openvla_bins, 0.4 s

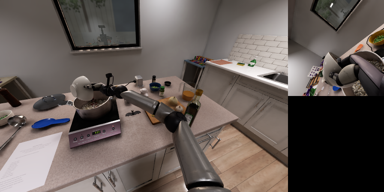R -312 -52 520, -95 5 -30, -30 -30 91, 0, tips 13 32 102, 17 45 105, 4 41 102, -10 40 100. Base. Head -19 35. Camera 1465, 0 -81 -58

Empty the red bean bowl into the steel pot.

139 125 146 87 110 152 0 128 128 128 128 128 128 128 128 128 128 128 128 128 128 128 128 128
